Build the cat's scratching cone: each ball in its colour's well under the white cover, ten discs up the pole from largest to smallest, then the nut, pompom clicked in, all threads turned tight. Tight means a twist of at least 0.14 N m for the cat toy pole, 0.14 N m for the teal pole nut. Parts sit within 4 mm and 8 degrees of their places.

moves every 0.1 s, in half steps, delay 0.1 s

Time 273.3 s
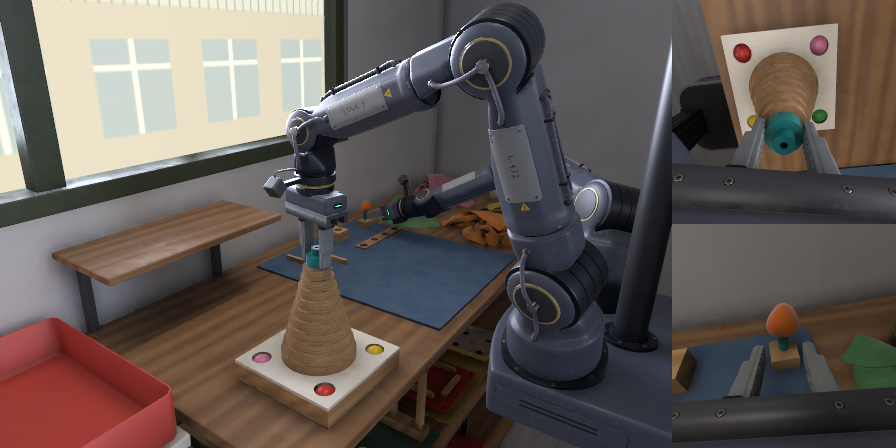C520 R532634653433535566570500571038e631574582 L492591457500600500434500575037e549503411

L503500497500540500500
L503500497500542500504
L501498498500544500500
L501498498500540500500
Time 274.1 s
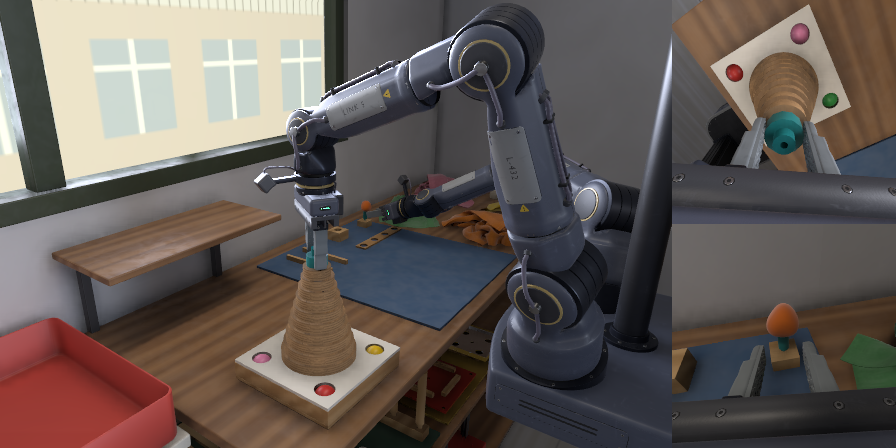C520 R532634653433535566570500571038e631574582 L492591457500600500469500595037e549504410

hold
hold
L503498497500502500523
hold
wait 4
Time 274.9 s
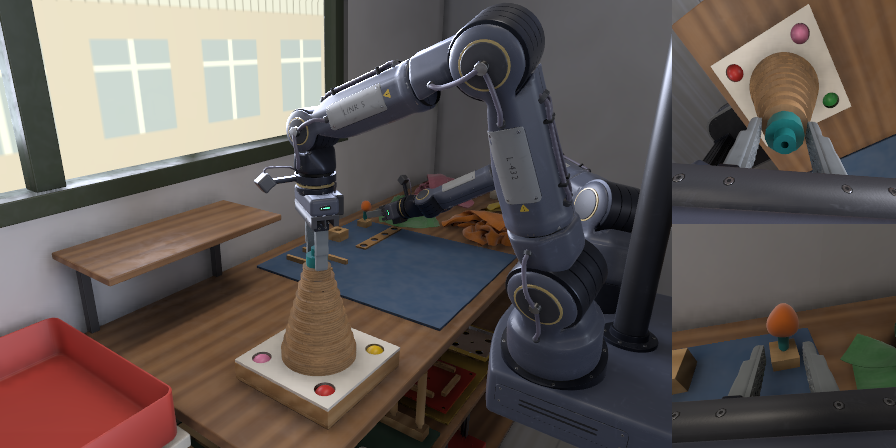C520 R532634653433535566570500571038e631574582 L493591457500600500469500595052e549504410

hold
hold
hold
L501500498
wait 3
R492502506 L501474498
R485506514 L500446497
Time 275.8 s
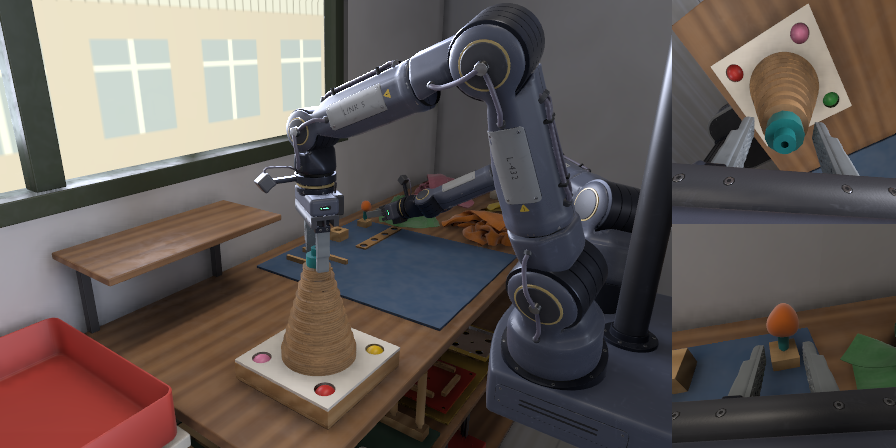C520 R532634653433535566570500571038e631574582 L493591457500600500470500595060e549504410

R477510520 L498428493500496500500
R477512523 L495428485500488500490
R476514521 L485438468500478500500
R480512520502500501462 L474452454500470500500
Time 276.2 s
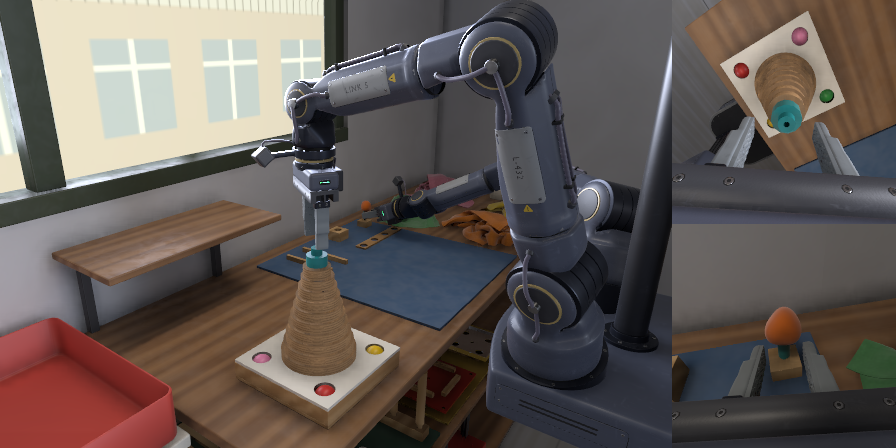C520 R527636657433535566570500571038e626579582 L492579456500600500467500594060e552503408

R488504511 L459470435500464500500
R497500503 L447488424500462500500
R501496498500500500500 L438500413500462500500
L435506411500462500500
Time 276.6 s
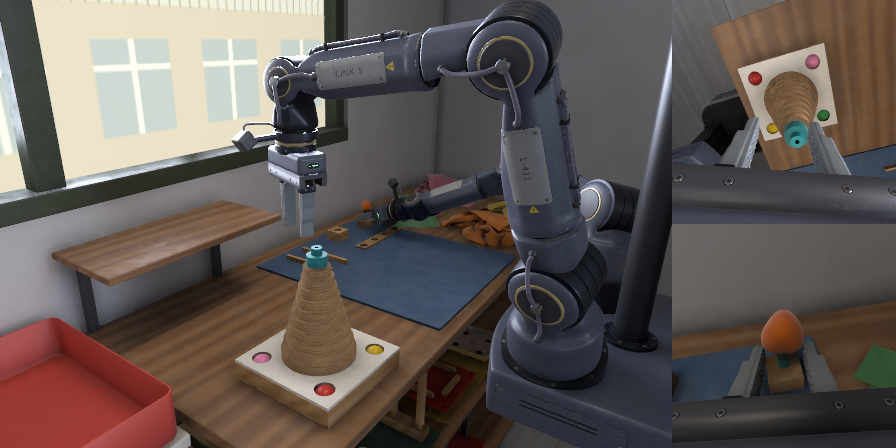C520 R525638660433534566570500571038e622584581 L484572444500600500445500584050e552503406

L433508410500462500500
L435508411500462500500
L435504414499462502500
L438502416499464502500e452522519
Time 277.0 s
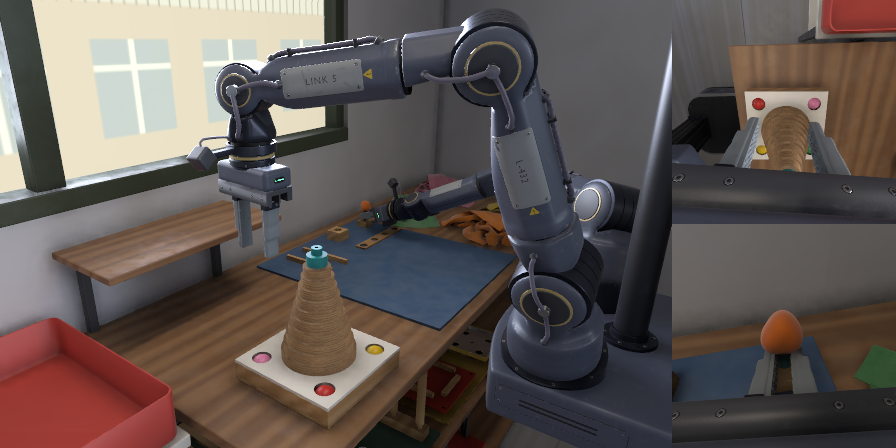C520 R524638660433534566570500571012e622583581 L470574427501600501425500566050e546505407

L449500431500470500500
L461500447500476500500
L479498469499486502500
hold
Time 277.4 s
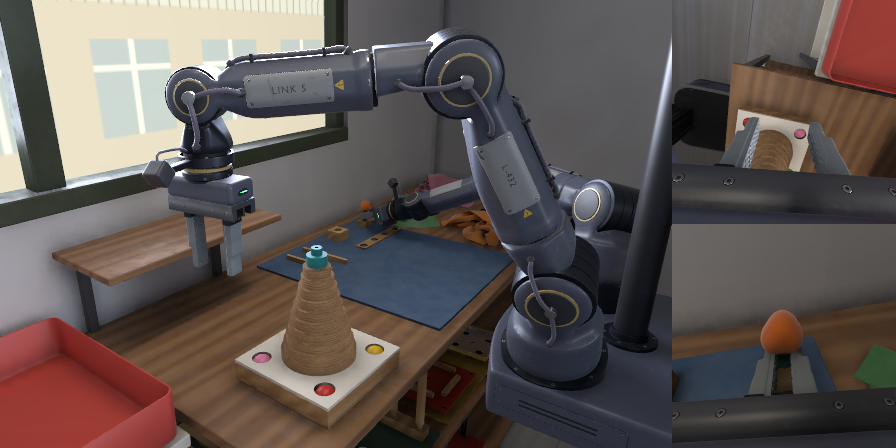C520 R524638660433534566570500571012e622583581 L459574412501600500412500548050e537510410

L501498498
hold
R503496500
R503482500
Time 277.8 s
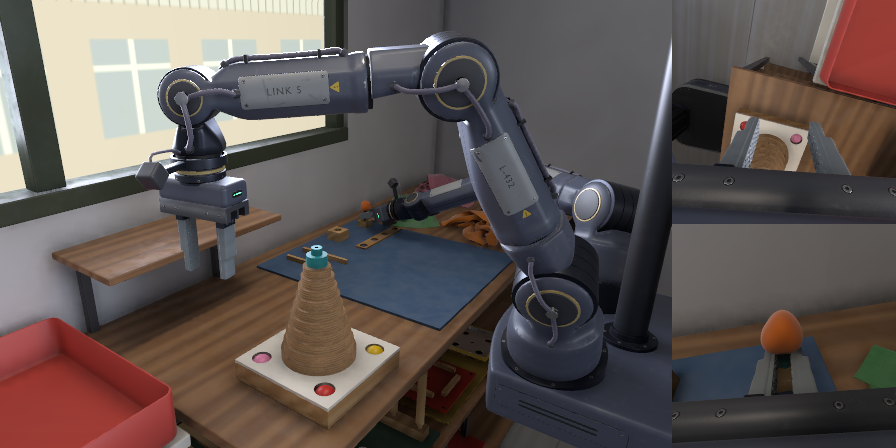C520 R524638660433534566570500571012e622583581 L458574411500600500411500546050e536510410

R503464497
R497454482500498500500e498444496
R492456461500494500500
R487456430500492500500
